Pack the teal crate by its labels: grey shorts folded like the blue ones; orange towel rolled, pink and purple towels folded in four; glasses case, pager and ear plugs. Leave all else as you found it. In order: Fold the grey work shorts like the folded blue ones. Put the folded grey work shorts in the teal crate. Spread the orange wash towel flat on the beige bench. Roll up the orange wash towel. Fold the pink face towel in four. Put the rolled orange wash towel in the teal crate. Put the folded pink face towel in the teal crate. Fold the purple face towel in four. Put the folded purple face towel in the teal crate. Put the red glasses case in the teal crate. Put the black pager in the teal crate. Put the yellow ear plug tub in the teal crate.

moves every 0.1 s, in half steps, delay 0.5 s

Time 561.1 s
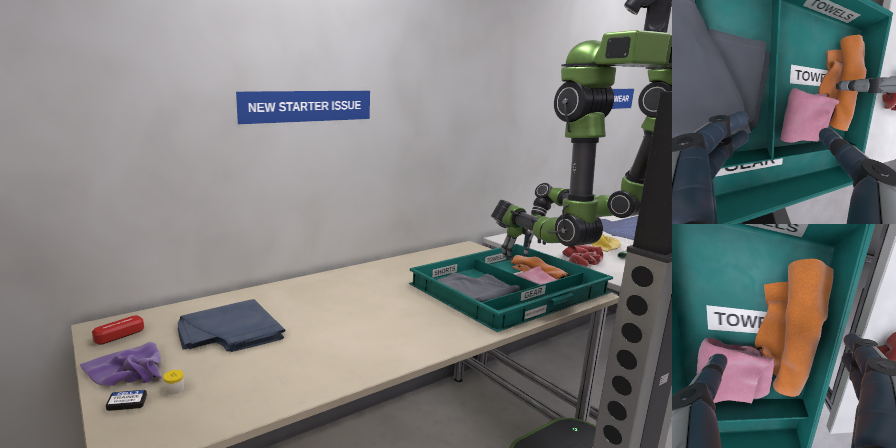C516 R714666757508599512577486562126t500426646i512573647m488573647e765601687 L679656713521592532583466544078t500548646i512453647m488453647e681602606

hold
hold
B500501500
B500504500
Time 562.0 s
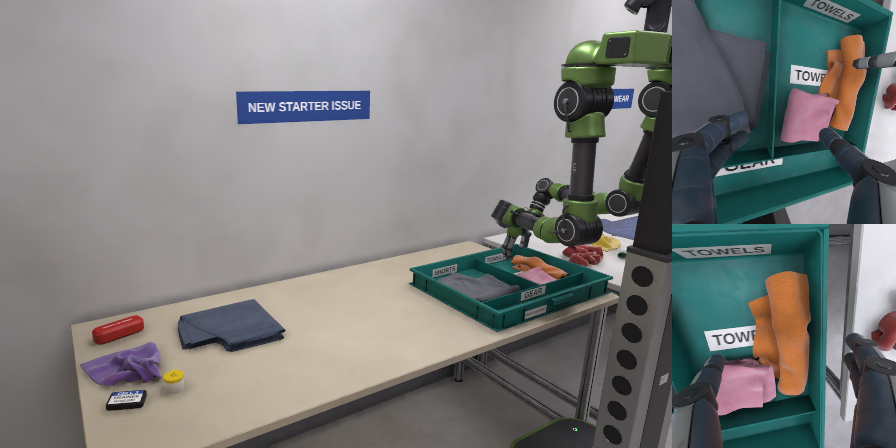C516 R714662762510599511586486549126t500425646i512574646m488574647e764601688 L679656713521592532583466544078t500548646i512453647m488453647e681602606

B500525500
B500529500
B501532500
B501535500
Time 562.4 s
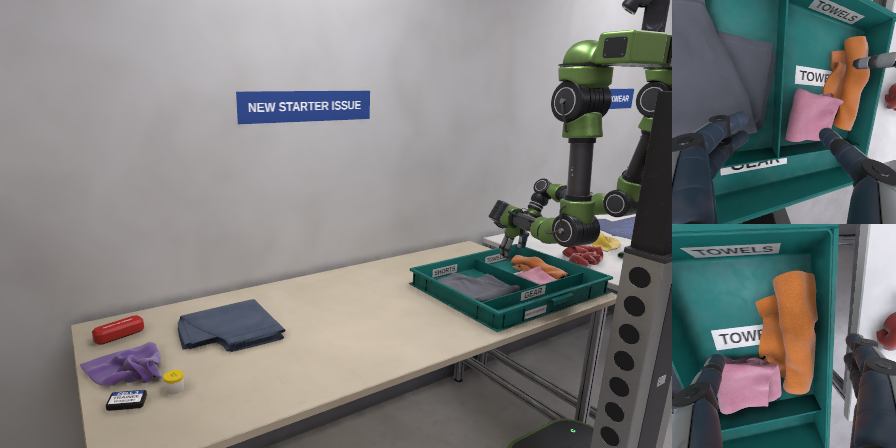C516 R711662760510599511586486549126t500425646i512574646m488574647e760601686 L675656711521592532583466544078t500548646i512453647m488453647e677602603

B500538500
B500541500
B500544500
B500547500
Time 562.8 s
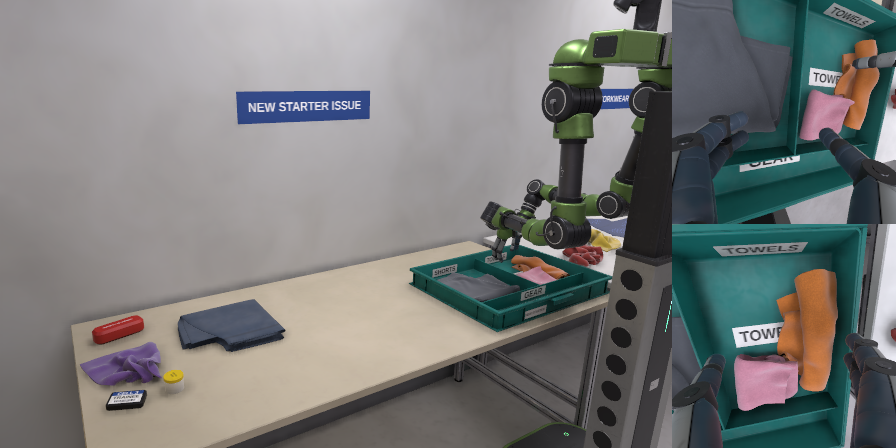C516 R699662754510599511586486549126t500425646i512574646m488574647e747601679 L664656704521592532583466544078t500548646i512453647m488453647e664602596

B500550500
B500552500
B500555500
B501557501
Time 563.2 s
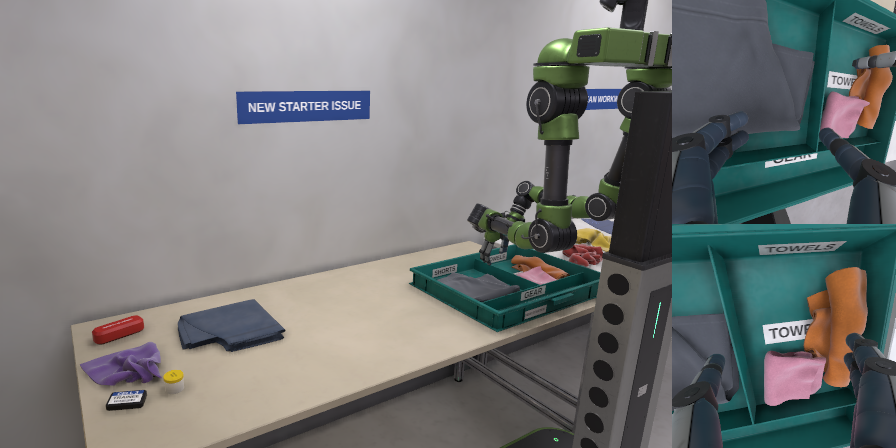C516 R684662745510599511586486549126t500425646i512574646m488574647e731601670 L648656696521592532583466544078t500548646i512453647m488453647e648602587

B501559501
B500561500
B500563500
B500564500
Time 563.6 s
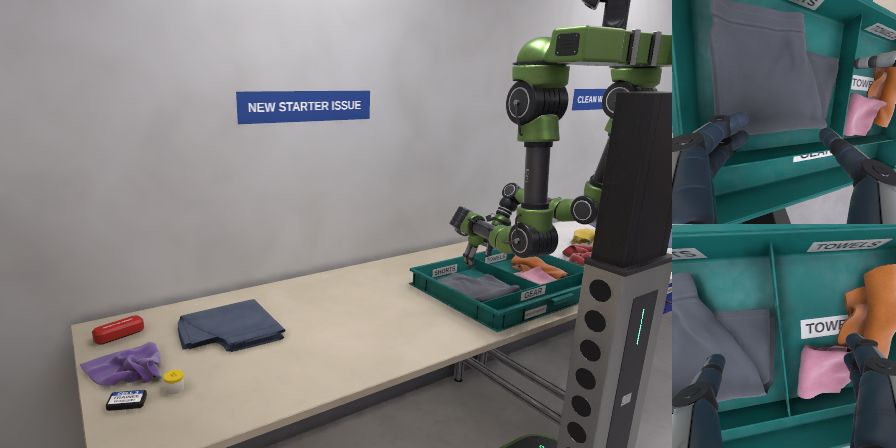C516 R667662735510599511586486549126t500425646i512574646m488574647e717601661 L632656686521592532583466544078t500548646i512453647m488453647e634602579

B500566500
B501568500
B501569500
B500569500
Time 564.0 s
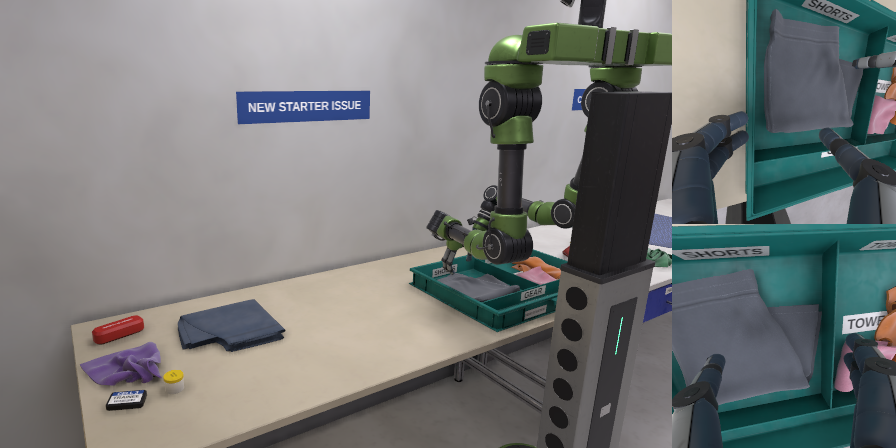C516 R644663723510599511586486549126t500425646i512574646m488574647e694601648 L609656673521592532583466545078t500548646i512453647m488453647e611602566

B500570500
B501571500
B501571500
L500500498 B500571500
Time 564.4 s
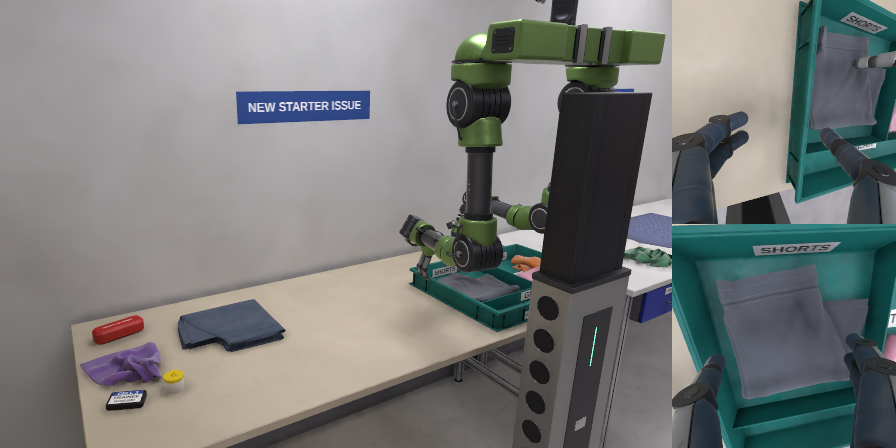C516 R619662708510599511586486549126t500425646i512574646m488574647e669601634 L583656658521592532583466544078t500548646i512453647m488453647e585602551

B500572500
B500572500
B500571500
B500570501
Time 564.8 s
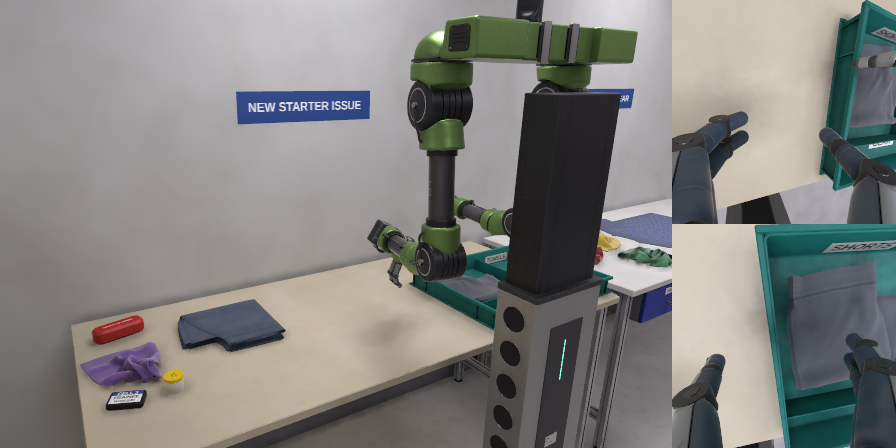C516 R588662691510599511586486549126t500425646i512574646m488574647e635601615 L553656641521592532583466544078t500548646i512453647m488453647e552602532

B501570501
B501569500
B501568500
B500567500
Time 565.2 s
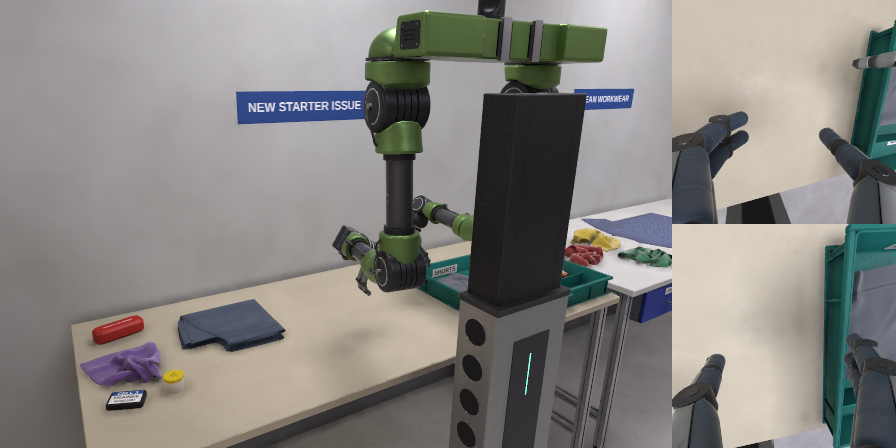C516 R564662677510599511586486549126t500425646i512574646m488574647e614601603 L528656627521592532583466544078t500548646i512453647m488453647e531602520

B500566500
B500564500
B501562500
B501561500
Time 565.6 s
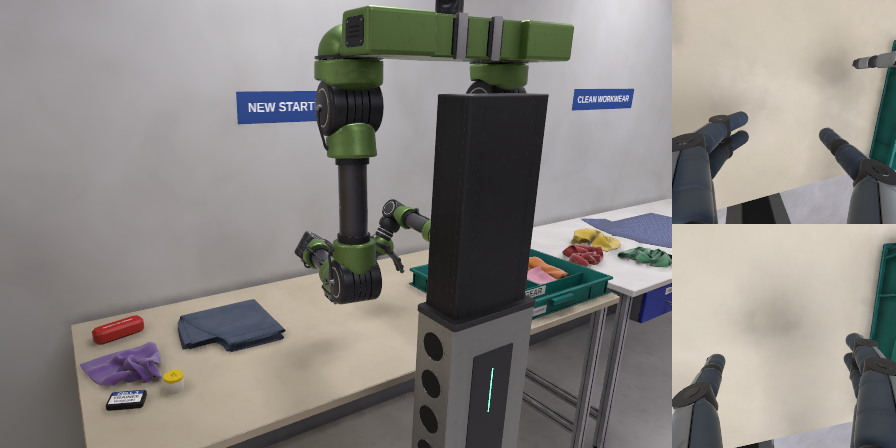C516 R534662659510599511586486549126t500425646i512574646m488574647e580601584 L498656609521592532583466545078t500548646i512453647m488453647e497602501

B500559500
B500556500
B500554500
B500552500
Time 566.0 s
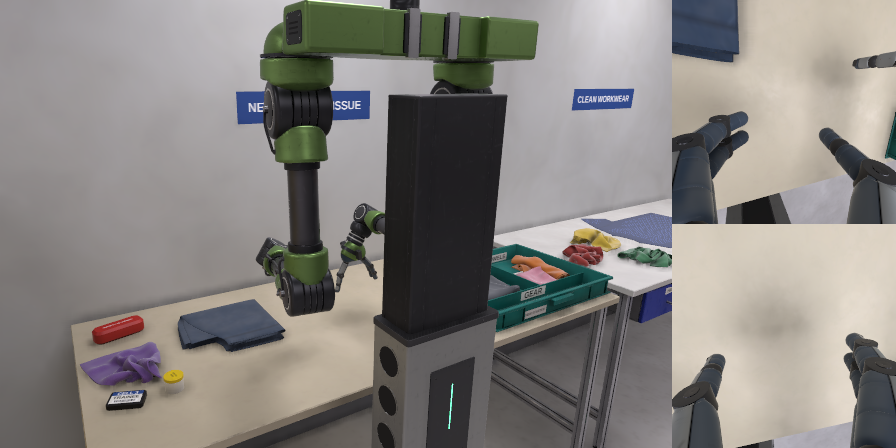C516 R508662645510599511586486549126t500425646i512574646m488574647e555601569 L473656595521592532583466545078t500548646i512453647m488453647e473602486

B500549500
B500546500
B500543500
B501541500
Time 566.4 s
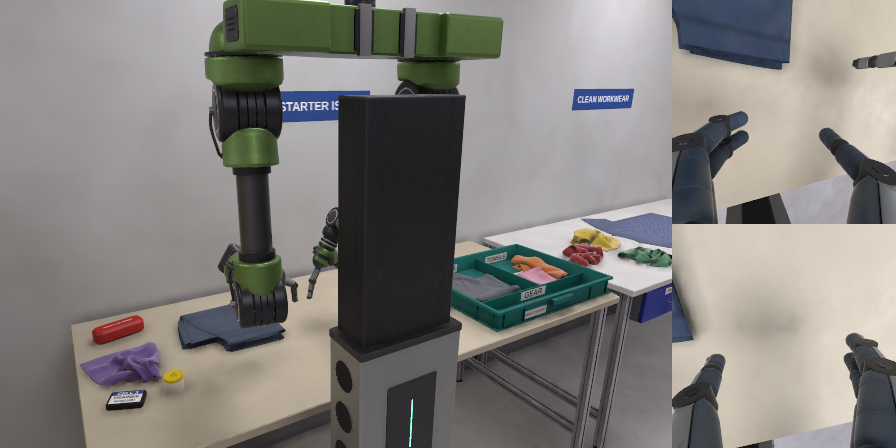C516 R489662634510599511586486549126t500425646i512574646m488574647e539601560 L453656584521592532583466545078t500548646i512453647m488453647e456602477

B501538500
B500534500
B500531500
B500528500
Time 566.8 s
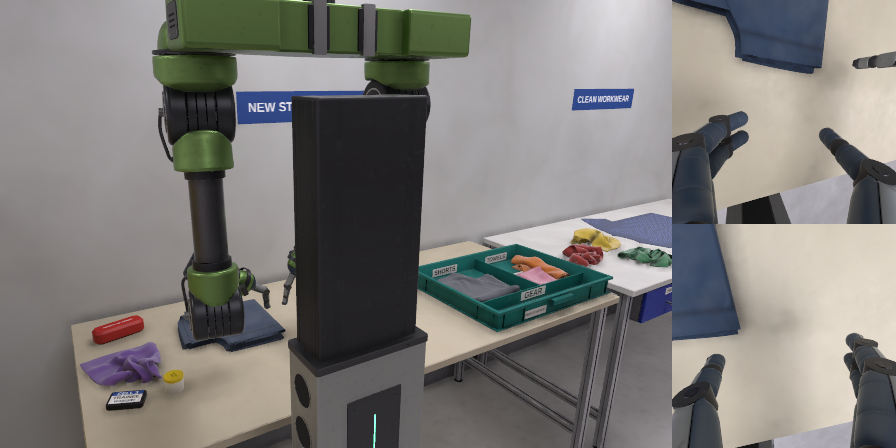C516 R468662621510599511586486549126t500425646i512574646m488574647e516601546 L432656571521592532583466545078t500548646i512453647m488453647e433602463

B500524500
B500521500
B500518500
B500514500
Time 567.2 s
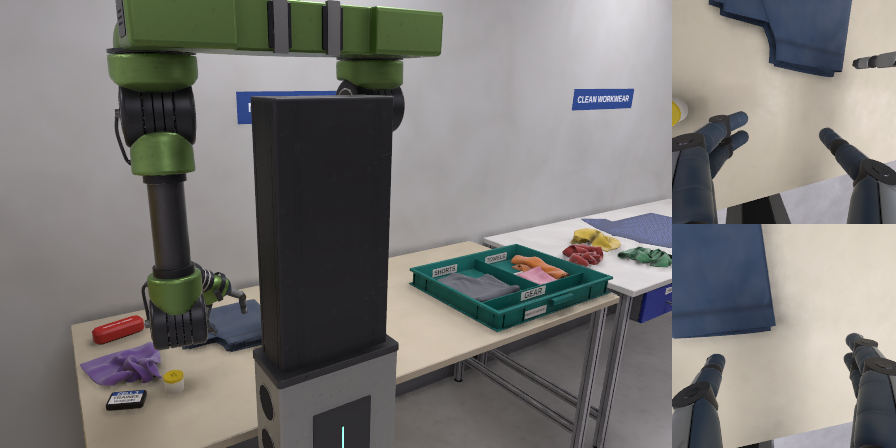C516 R455662614510599511586486549126t500425646i512574646m488574647e505601540 L419656564521592532583466545078t500548646i512453647m488453647e422602457

B500510501
B500507500
hold
hold
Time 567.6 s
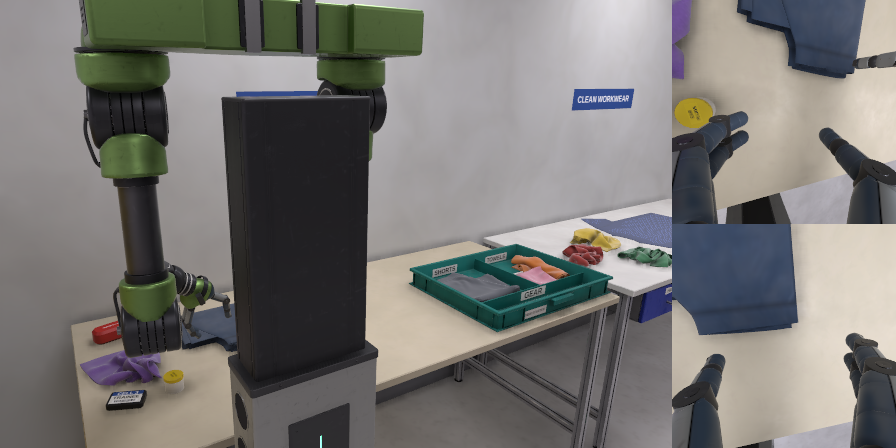C516 R444662608510599511586486549126t500425646i512574646m488574647e494601534 L409656558521592532583466545078t500548646i512453647m488453647e411602451

L472500507498500506500t500499500i500501500m500501500
L440502514498500512500t500497500i500503500m500503500
L411504519495500516500t500498500m500502500
L399506519495500518500t500494500i500505500m500505500
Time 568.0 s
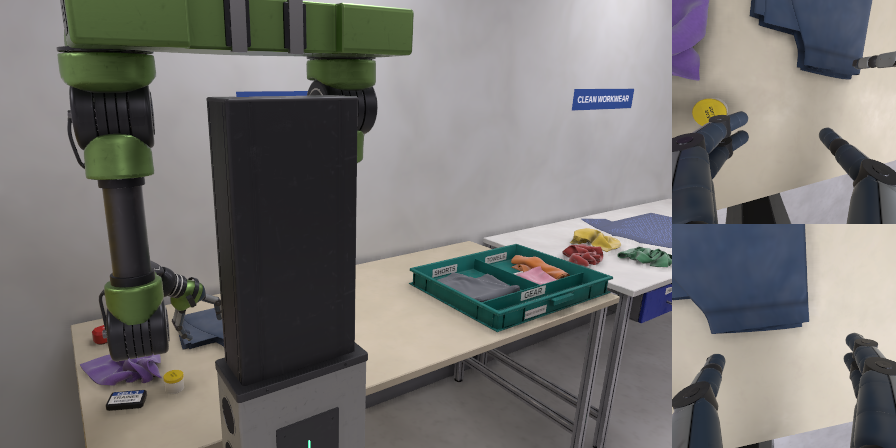C516 R441662606510599511586486549126t500425646i512574646m488574647e491601532 L405656556521592532583466545078t500548646i512453647m488453647e408602449

L397506519495500518500t500498500i500502500m500502500
L397504521495498520500t500494500i500505500m500505500
L399504521495498520500t500499500i500501500m500501500
L399504521495498520500
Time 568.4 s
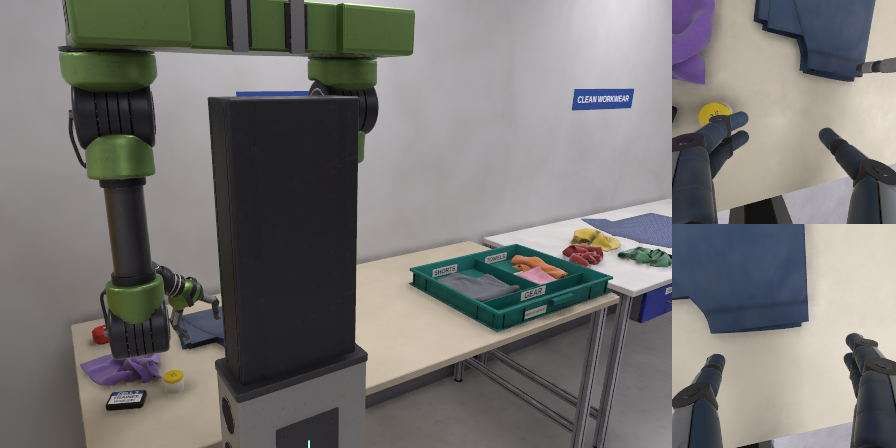C516 R441662606510599511586486549126t500425646i512574646m488574647e491601532 L400656558517593532584469545075t500546646i512455647m488455647e407602453

L399504521495500520500i500501500m500501500
L399504521495500520500t500500499i500501500m500501500
L399504521495500520500t500495500i500504500m500504500
L399504521495498518500t500497500i500503500m500503500
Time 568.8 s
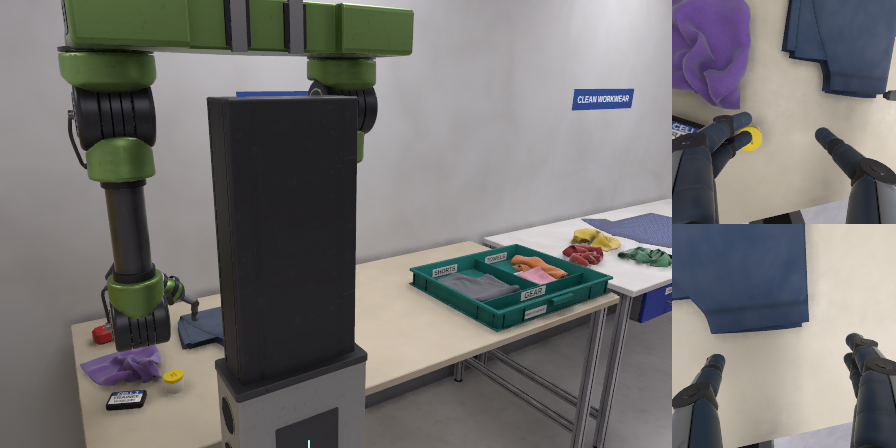C516 R441662606510599511586486549126t500425646i512574646m488574647e491601532 L385657561510595530586477545068t500543646i512458647m488458647e405602459

L399504519495498518500t500493500i500505500m500505500
L405504519495500518500t500501500i500501500m500501500
L432502512496500514500t500501500
L462500507i500499500m500499500
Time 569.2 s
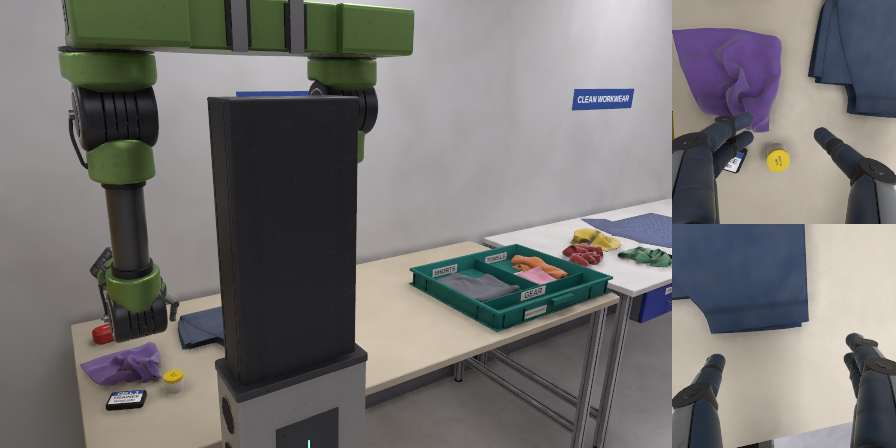C516 R441662606510599511586486549126t500425646i512574646m488574647e491601532 L369658564499596527588487546066t500542646i512459647m488459647e399602468

hold
hold
hold
hold
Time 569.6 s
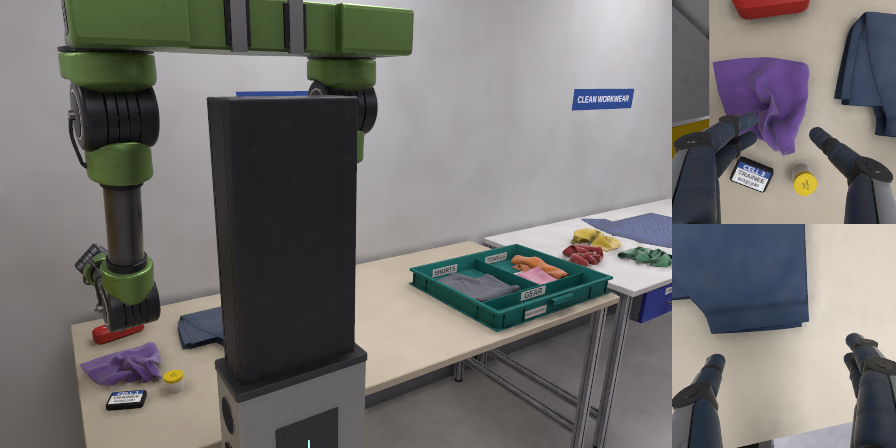C516 R441662606510599511586486549126t500425646i512574646m488574647e491601532 L350660568489596525588498547058t500538645i512463647m488463647e392600477

hold
Re498506502 Le500508502
R500496498e498516502 Le500516500
Re498526502 L502496498e500526500
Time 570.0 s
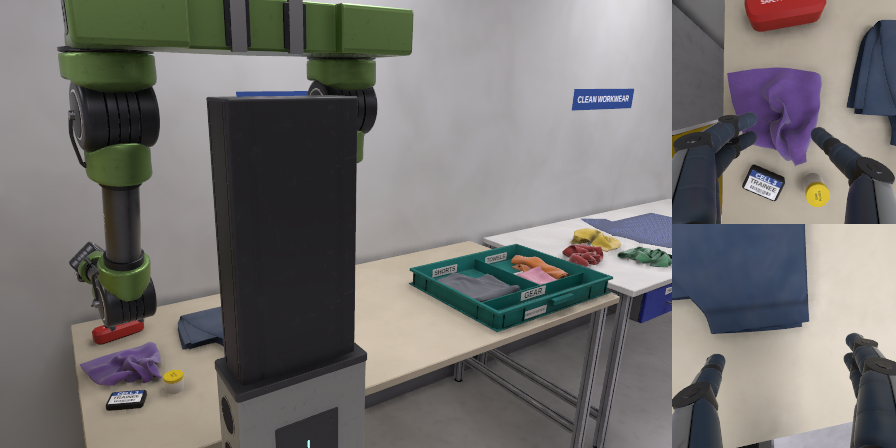C516 R441662606510599511586486549126t500425646i512574646m488574647e491601532 L347660569486596524588501547059t500539645i512463647m488462647e391600478

R502496498e498534502 Le500536500
Re498542504 Le500542502
Re498548504 Le498548502
Re498550506 Le498550504
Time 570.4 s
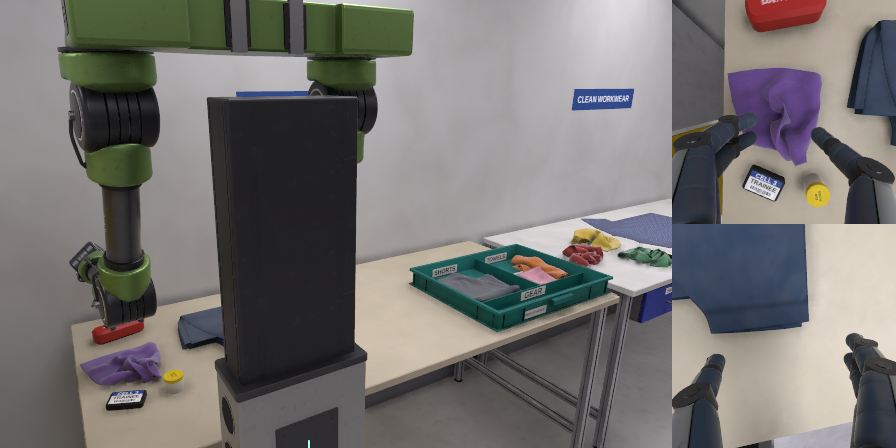C516 R441662606510599511586486549126t500425646i512574646m488574647e491602532 L347660569486596524588501547059t500539645i512462647m488462647e391601478

Re496550506 Le496552504
Re496550508 Le496550506
R500500498e496546508 Le496546506
Re496540508 L500500498e496540506
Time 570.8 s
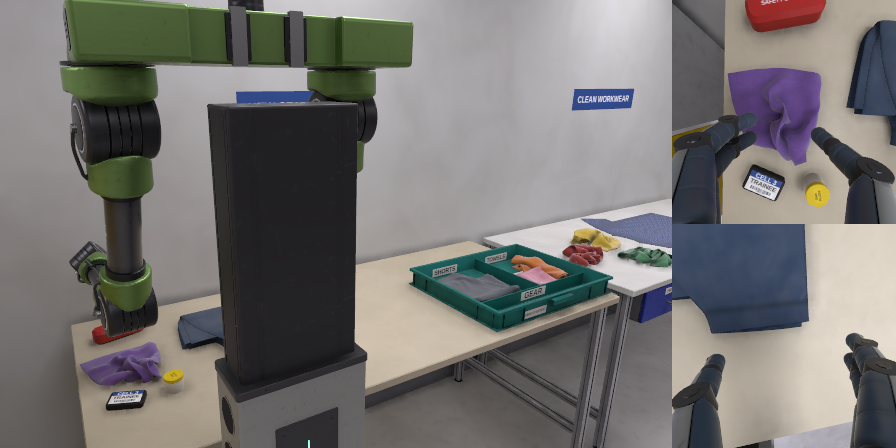C516 R441662606510599511586486549126t500425646i512574646m488574647e491608532 L347659569486596524588501547059t500539645i512462647m488462647e391607478

Re496532508 Le496532506
hold
hold
hold
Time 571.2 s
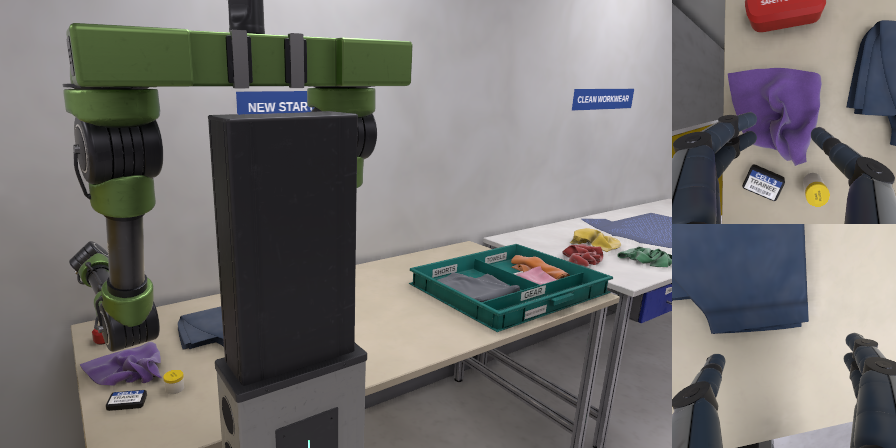C516 R441662606510599511586486549126t500425646i512574646m488574647e491616532 L347659569486596524588501547059t500539645i512462647m488462647e391615478

hold
L478518499498496498500
L456538503496490496500t500495500i500503500m500503500
L436552504492486494500t500497500
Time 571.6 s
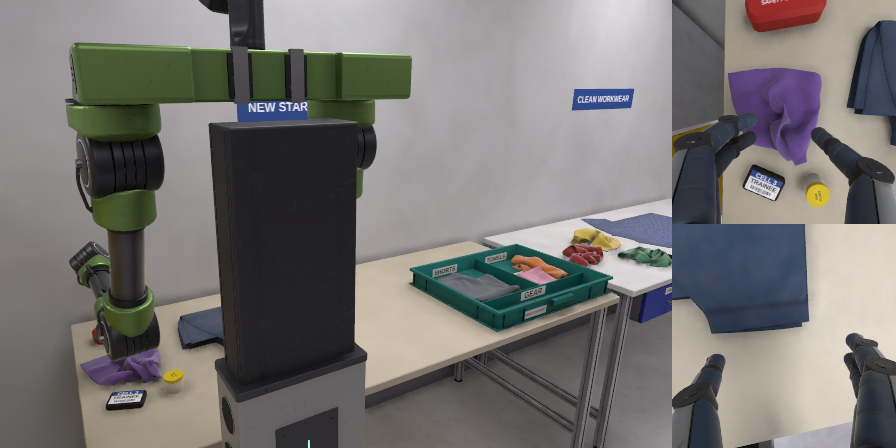C516 R441662606510599511586486549126t500425646i512574646m488574647e490620533 L347659569486596524588501547059t500539645i512462647m488462647e390619479

L430556504492486492500t500494499i500505499m500505499
L428556502492486492500t500498500i500503500m500503500
L428556502492486492500t500495500i500504500m500504500
L428556502492484494500t500489498i500508499m500509499
L428556502492484494500t500499500i500501500m500501500
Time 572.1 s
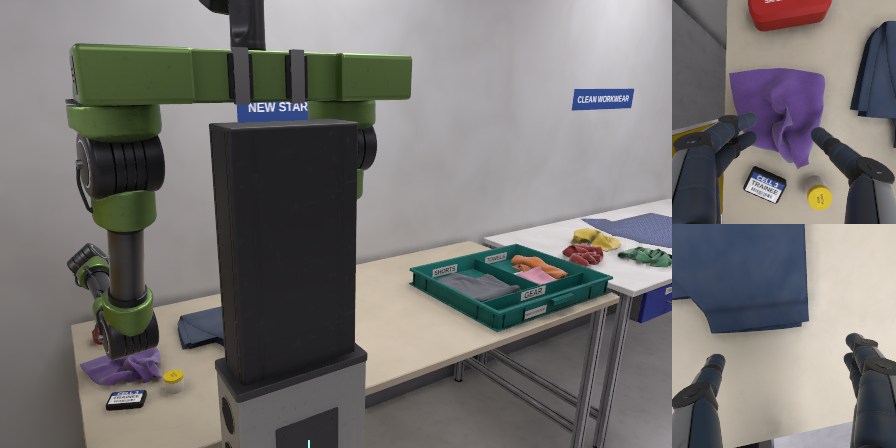C516 R441662606510599511586486549126t500425646i512574646m488574647e490620533 L343663569487597522587500549056t500537646i512464647m488463647e387618481

R502500498 L428556502492484494500t500494499i500505499m500505499
L430556502492486494500t500503501i500500501m500499501
L444556502492490494500
L460554501490492494500
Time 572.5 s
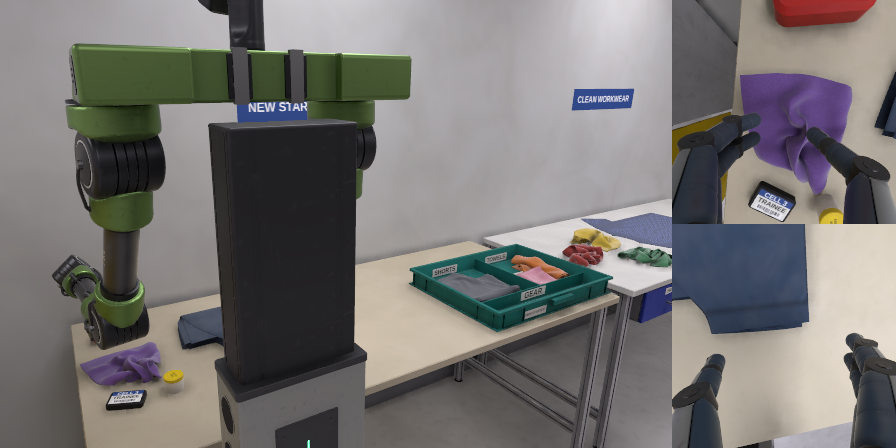C516 R441662606510599511586486549126t500425646i512574646m488574647e490620533 L331673570491598516583499556047t500532645i512468646m488468646e379615488

L472552499490496494500
L480548497490496496500
L488538498e455456541
L496528498e469470529
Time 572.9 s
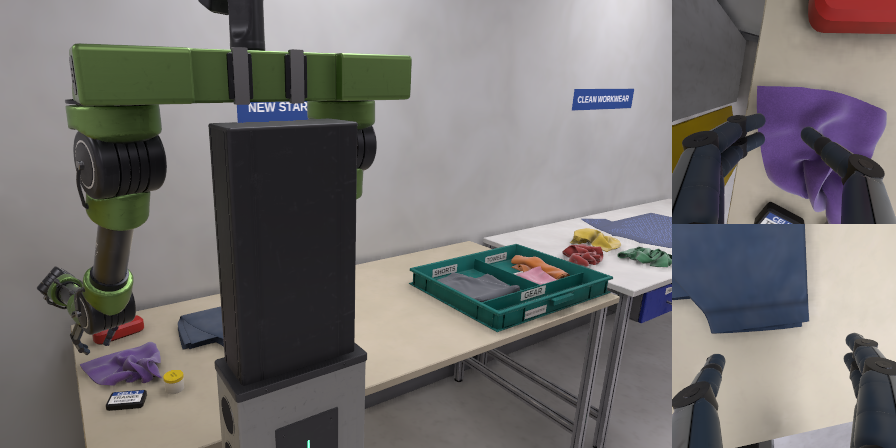C516 R441662606510599511586486549126t500425646i512574646m488574647e490620533 L319682571493599511578498563039t500528645i512472646m488472646e369608495

L500520498e477478521
L502516498500500500500t500498500i500503500m500503500e479476519
L504510498t500495499i500504499m500505499e485480516
L506506500t500497500i500503500m500504500e492488512
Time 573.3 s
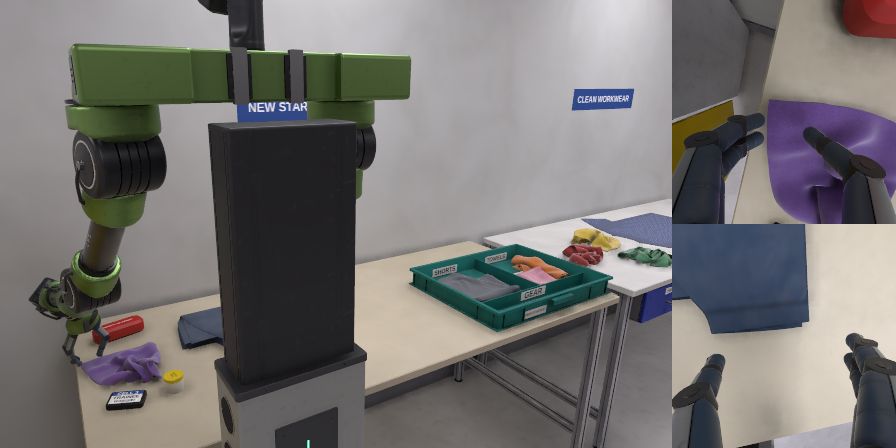C516 R441662606510599511586486549126t500425646i512574646m488574647e491620533 L314691571497600506576499565042t500530645i512471647m488471647e360600502

L510506502t500497500i500503500m500503500
L510504502t500491497i500508498m500508498
L512504502t500483494i500514496m500515496
L512504502t500481493i500516495m500517495
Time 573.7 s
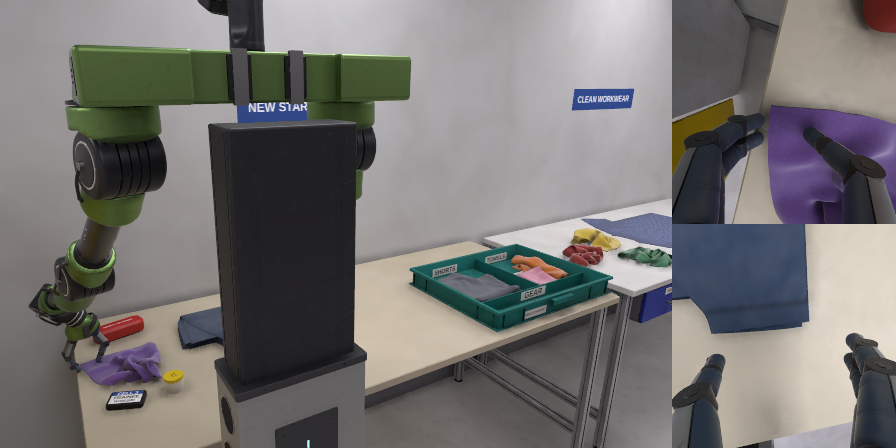C516 R441662606510599511586486549126t500425646i512574646m488574647e490621533 L314695571497600505575499566041t500530645i512472647m488471647e358598504

L510502502t500486495i500512496m500513497
L510498502t500491498i500509498m500509498
L510496502t500493499i500508499m500508499
L510496502t500492498i500508498
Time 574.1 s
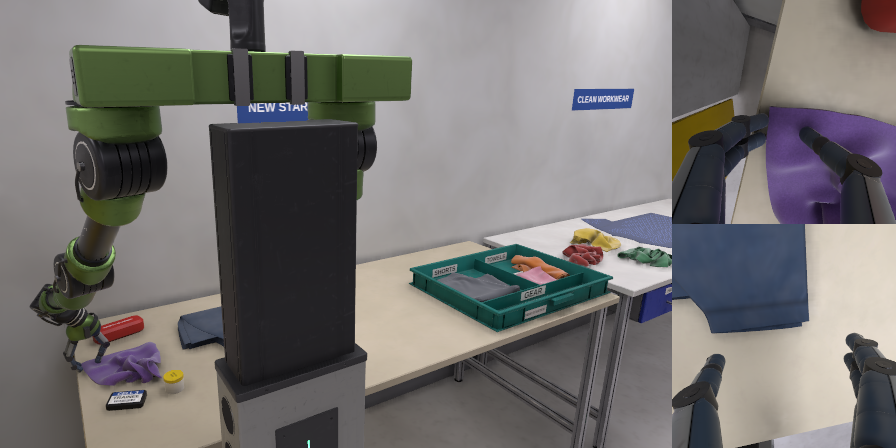C516 R441662606510599511586486549126t500425646i512574646m488574647e490621533 L314695571497600504575499566027t500522643i512479645m488476645e357597505

L510498502t500491497i500510497m500509498
L508498502t500490496i500511496m500510497
L506500502
L506500500t500489495i500511496
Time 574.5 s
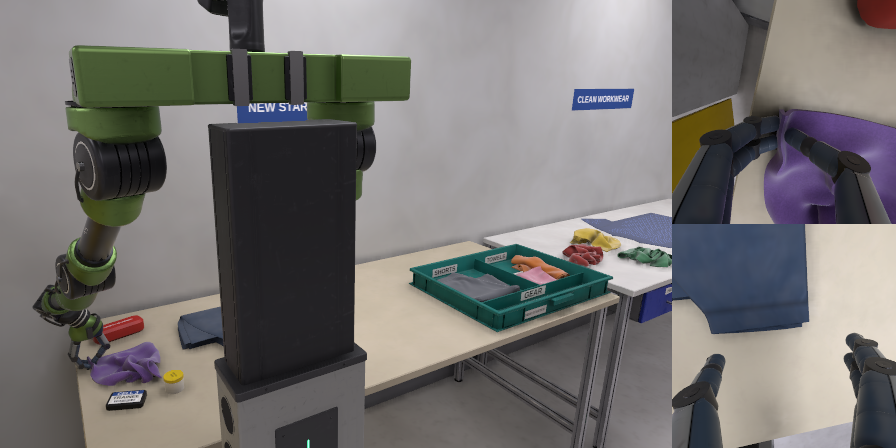C516 R441662606510599511586486549126t500425646i512574646m488574647e490621533 L315696572497600505575499566003t500509640i512489643m488488643e358597505

Lm500510496
hold
hold
hold
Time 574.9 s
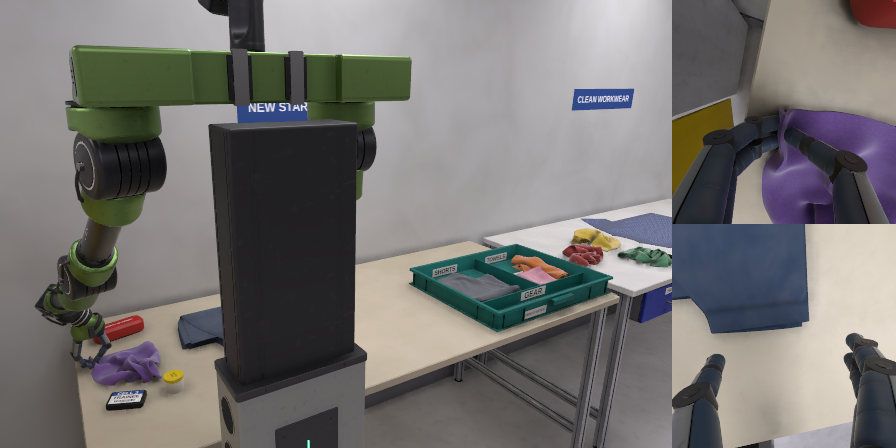C516 R441662606510599511586486549126t500425646i512574646m488574647e490621533 L316695573497600505575499566002t500509641i512489644m488489644e359598505

hold
L506486496504502502500
L510474496508502504500
L512462494512502506500i500511496
L512456492514502508500i500511496
L516450493516502511500i500511496
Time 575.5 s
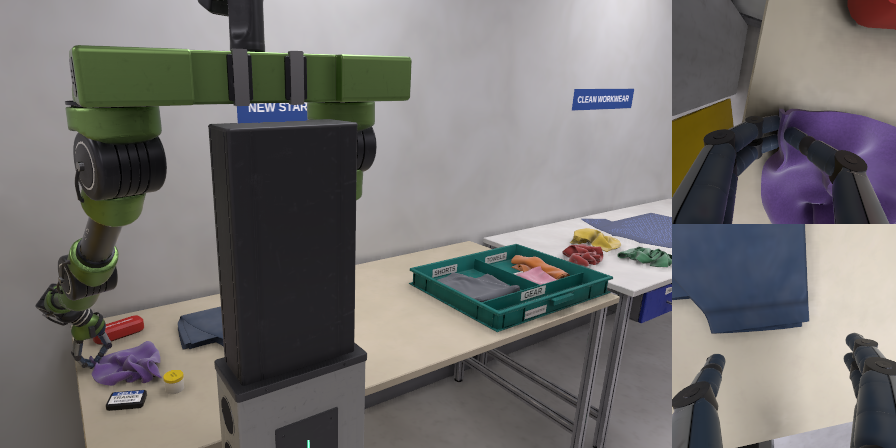C516 R441662606510599511586486549126t500425646i512574646m488574647e490621533 L317695573497600505575499566002t500509641i512489644m488490644e359598505

L518444493518502511500t500488495
L520440495520502513500
L520438495522502513500i500511496m500510497
L522436495522502513500
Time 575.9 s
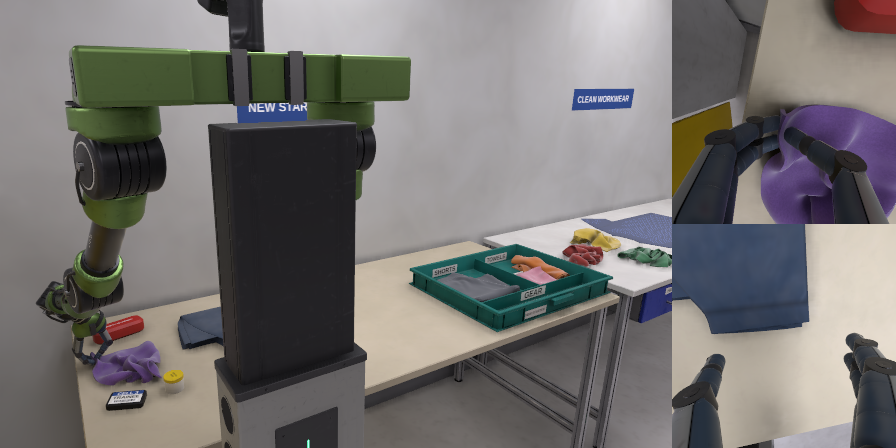C516 R441662606510599511586486549126t500425646i512574646m488574647e490621533 L318692573495599509576498565001t500509641i512490644m488490644e363603501

L522440495522502513500i500512495
L516456497t500487494m500510496
L510474496508502504500
Li500513495
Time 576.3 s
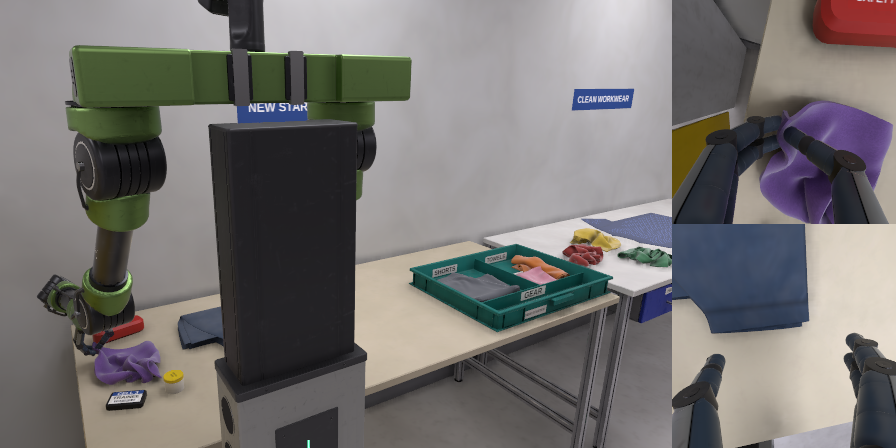C516 R441662606510599511586486549126t500425646i512574646m488574647e490621533 L320683572489598519577497564000t500508641i512490645m488491644e372611492

hold
hold
Lt500486494
hold
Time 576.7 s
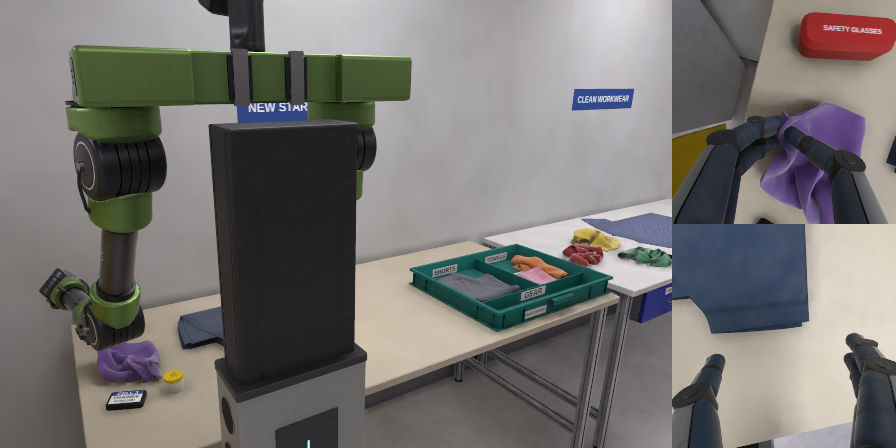C516 R441662606510599511586486549126t500425646i512574646m488574647e490621533 L323674572483594529578495563000t500508642i512490645m488493644e380616484

hold
L510470498506500504500t500486493i500514494m500510495
L520442497514502508500
L528420497518502511500
